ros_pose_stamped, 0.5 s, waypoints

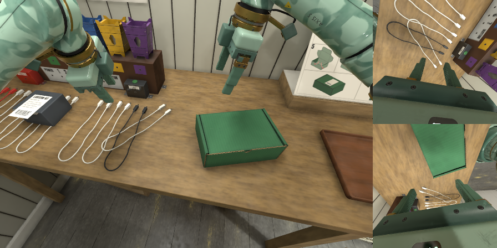R 531 -98 233, -1 21 -98, -100 -1 0, 99. L 514 204 203, 34 0 -94, 94 6 34, 46. Base. Head 0 49. Camera 162 -1 468, 66 0 -75, 0 -100 0
right_pose: {position: {x: 0.5306, y: -0.0983, z: 0.2330}, orientation: {x: -0.707, y: 0.699, z: 0.075, w: 0.072}}
right_gripper: {position: 0.0989}
left_pose: {position: {x: 0.5145, y: 0.2041, z: 0.2034}, orientation: {x: 0.674, y: 0.718, z: 0.118, w: 0.128}}
left_gripper: {position: 0.0459}
base: {forward: 0.0000, left: 0.0000, turn_left: 0.000}
head: {pan: -0.002, tilt: 0.851}

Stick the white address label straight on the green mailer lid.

right_pose: {position: {x: 0.5304, y: -0.0979, z: 0.2331}, orientation: {x: -0.707, y: 0.700, z: 0.075, w: 0.071}}
left_pose: {position: {x: 0.4962, y: 0.3977, z: 0.1820}, orientation: {x: 0.701, y: 0.594, z: 0.184, w: 0.348}}
base: {forward: 0.0001, left: 0.0001, turn_left: 0.000}
